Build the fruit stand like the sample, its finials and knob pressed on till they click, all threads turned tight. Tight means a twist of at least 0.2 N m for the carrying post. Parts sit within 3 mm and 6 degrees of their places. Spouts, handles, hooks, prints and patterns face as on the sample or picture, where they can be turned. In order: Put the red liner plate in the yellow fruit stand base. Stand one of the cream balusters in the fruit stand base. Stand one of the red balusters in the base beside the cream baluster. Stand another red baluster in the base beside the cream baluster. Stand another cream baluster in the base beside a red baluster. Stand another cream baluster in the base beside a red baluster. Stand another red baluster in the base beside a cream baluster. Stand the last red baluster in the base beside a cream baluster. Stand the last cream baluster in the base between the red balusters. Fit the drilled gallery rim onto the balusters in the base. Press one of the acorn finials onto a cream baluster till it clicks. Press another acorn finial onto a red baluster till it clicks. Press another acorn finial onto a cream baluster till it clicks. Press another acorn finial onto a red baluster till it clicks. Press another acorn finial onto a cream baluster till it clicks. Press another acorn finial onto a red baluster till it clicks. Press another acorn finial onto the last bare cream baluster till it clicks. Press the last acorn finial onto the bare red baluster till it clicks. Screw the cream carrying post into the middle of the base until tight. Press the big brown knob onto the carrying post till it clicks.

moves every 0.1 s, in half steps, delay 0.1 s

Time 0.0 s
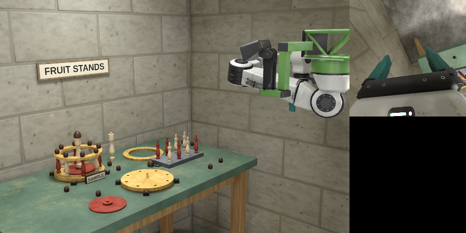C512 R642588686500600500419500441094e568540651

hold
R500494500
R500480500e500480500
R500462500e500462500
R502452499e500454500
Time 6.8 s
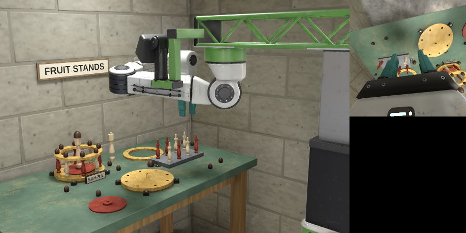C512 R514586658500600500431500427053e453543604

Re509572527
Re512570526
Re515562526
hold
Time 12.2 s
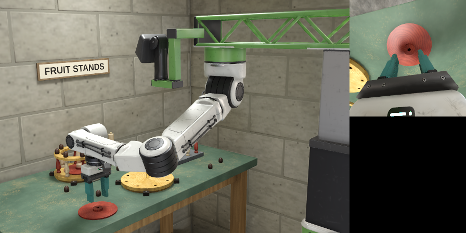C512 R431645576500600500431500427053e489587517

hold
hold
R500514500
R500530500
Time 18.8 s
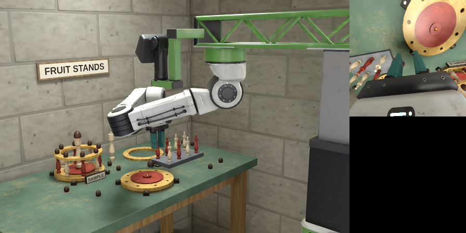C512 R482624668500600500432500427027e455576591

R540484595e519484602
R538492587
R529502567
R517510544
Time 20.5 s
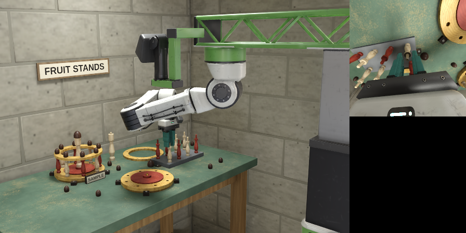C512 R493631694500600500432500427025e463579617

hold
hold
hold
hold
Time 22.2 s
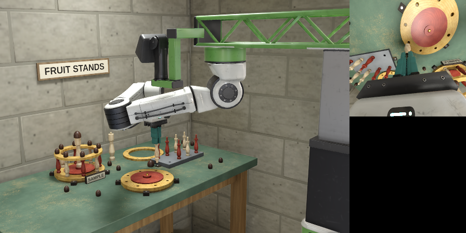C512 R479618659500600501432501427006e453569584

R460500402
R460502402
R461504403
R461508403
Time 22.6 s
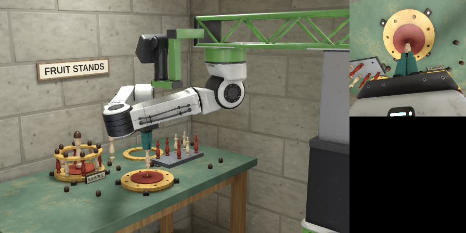C512 R470618638500600500432500427006e456569560

R465512412e538496408
R470518427
R480522450499500502500
R487522471
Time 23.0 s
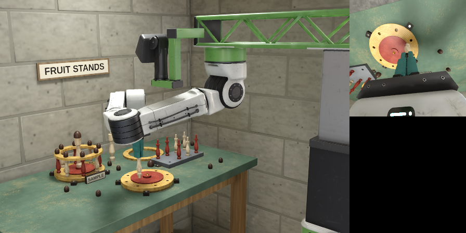C512 R463622621500600500432500427006e464569540

R496514488
hold
hold
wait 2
R499510502
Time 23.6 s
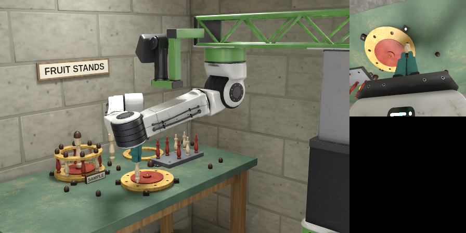C512 R462624618500600500432500427006e467571536

R499522502
R500528500
R501526498
R500524500
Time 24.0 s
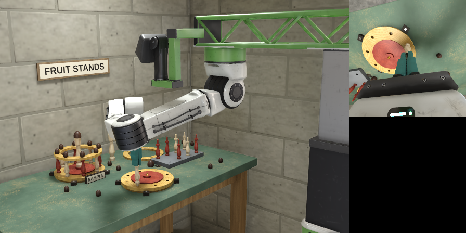C512 R462629618500600500432500427006e467573536

R500524500
R500526500500500500500
R500528500
R500530500
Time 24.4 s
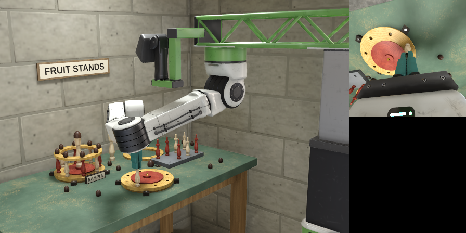C512 R462631619500600500432500427006e468575536

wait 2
Re509526501
Re518548502
Re526566504
Re529574506
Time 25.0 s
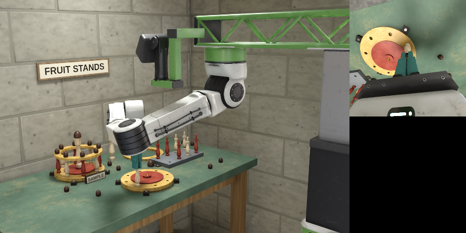C512 R462631619500600500431500427006e469578536

Re531576510
Re530564509
hold
hold
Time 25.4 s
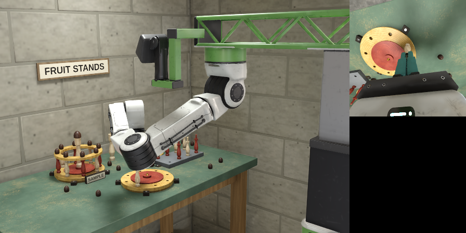C512 R462631619500600500431500427006e473590539

hold
R500514500500500500511e499494494
R500502500500500500516e490474494
R500500500e492476495
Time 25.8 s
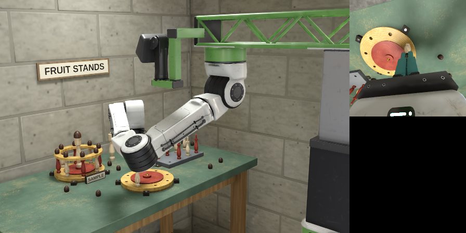C512 R462631619500600500431500427006e473590538

hold
hold
hold
hold
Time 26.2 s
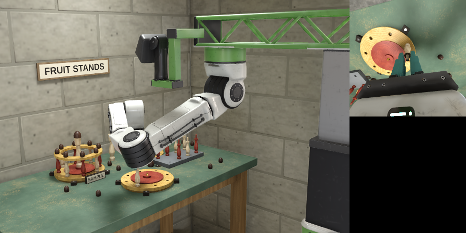C512 R462631619500600500431500427022e472587538

R500496500
R500484500e489474495
R501468503e478450498
R503456511e466426505
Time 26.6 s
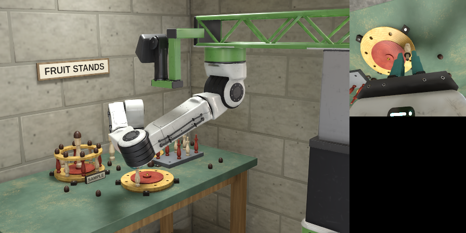C512 R462630619500600500431500427022e471585537

R506450528e463432522
R511458554e458458552
R514470579501500498503e457482584
R516482595e457486596
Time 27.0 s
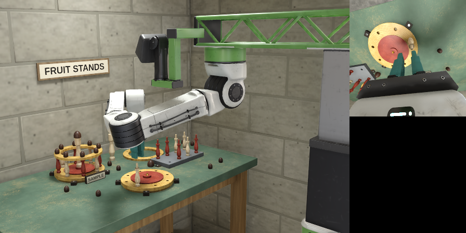C512 R463620625500600500431500427022e463572543

R519488602500500500500e457464603
R520492604e463462609
R520494604
R518498603
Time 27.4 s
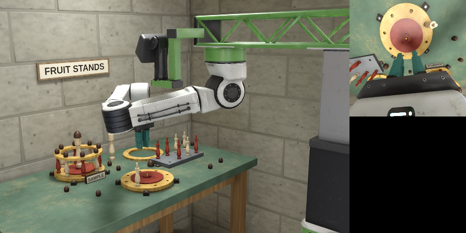C512 R467617646500600500431500427025e454566564

R520498604
R520498604
R520498604e506492605
R518500603e511488603
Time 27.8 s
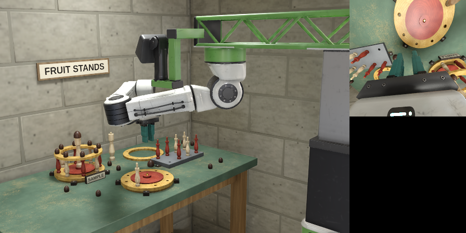C512 R471617668500600499431500427025e452566588

R518500603e517486602
R518502603
R518506603
R517514593
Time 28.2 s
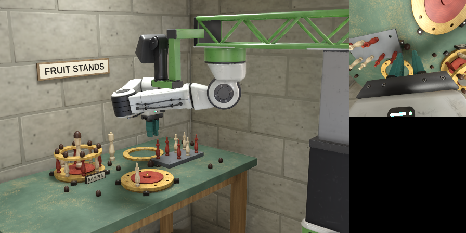C512 R475617690500600499431500427025e456563610

R515520578
R509522553
R504522528
R500514512
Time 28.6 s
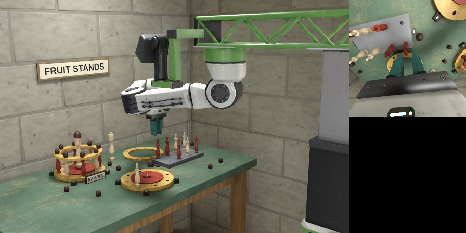C512 R478621706500600499431500427025e463565625

hold
hold
R501500498
hold
hold
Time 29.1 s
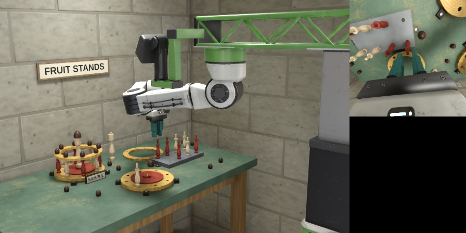C512 R478622708500600500431500427025e463565627

R501514498
R502532497e501510498
R501542498
R500538500500500500475
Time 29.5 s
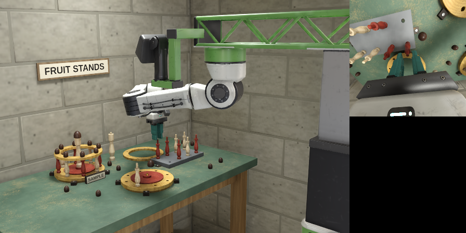C512 R479627707500600500431500427025e463567626

R500526500
R500512500
hold
hold
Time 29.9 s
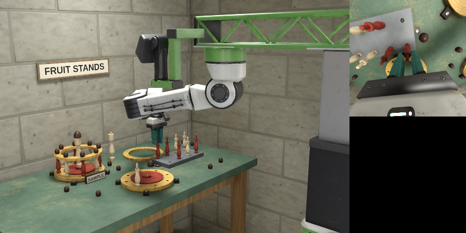C512 R478632708500600500431500427019e464570626

hold
hold
hold
hold
Re503510499
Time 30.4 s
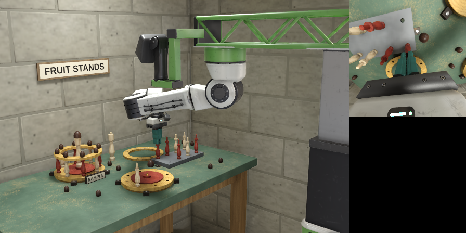C512 R478632708500600500431500427006e464570626

Re507528497
Re513546498
Re517552499
Re519550500
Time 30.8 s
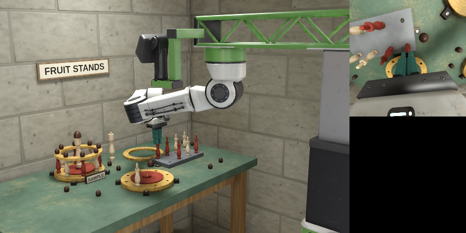C512 R478632708500600500431500427006e465575626

Re521548501
Re518538502
hold
hold
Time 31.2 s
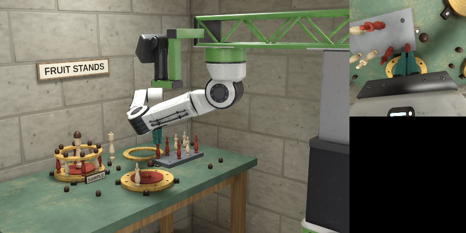C512 R478632708500600500431500427006e469585626

hold
R501484498
R500466496
R501452479e477468484
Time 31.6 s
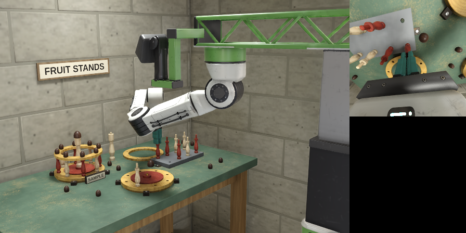C512 R479631707500600500431500427006e470585626

R501448456e461452464
R500454425e450450433
R499468403e448452413
R500482390e454462400
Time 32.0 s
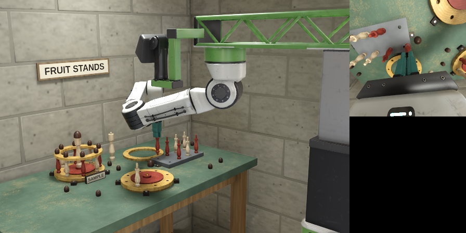C512 R479621699500600500431500427006e462576619

R503488386e464476395
R504494384e472478393
R502496383e480482391
R502498383e490496390
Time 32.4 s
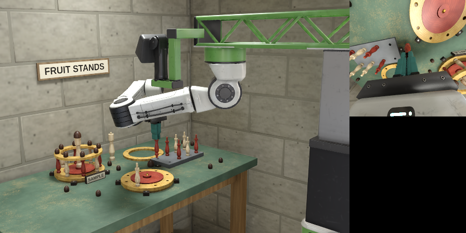C512 R479618676500600501431500427006e454570597

R501500385e499504388
R503502386
R501500385e512488383
R501502385e517470378
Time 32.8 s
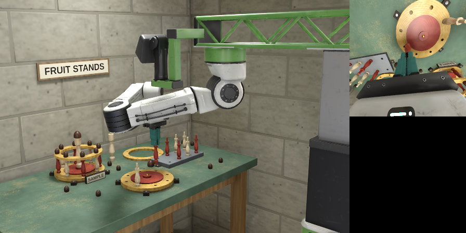C512 R479618652500600500431500427006e454570573

R503508386e528478376
R503514396e538496387
R501518411
R500524439
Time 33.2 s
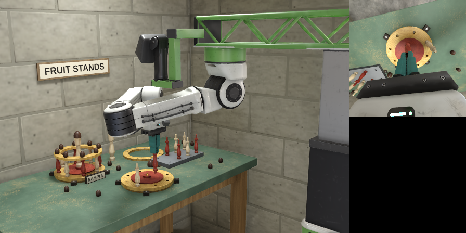C512 R479619628500600500431500427006e459566548

R501524465
R501516487
hold
hold
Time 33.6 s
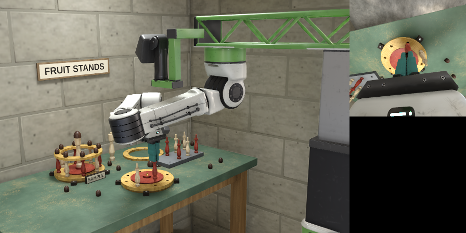C512 R480624619500600500431500427006e465569538

hold
R500510500
R499522502
R499528502
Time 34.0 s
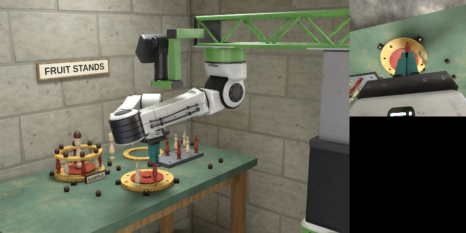C512 R480626619500600500431500427006e465569538

R500526500
R501524498
R501524498
R500526500
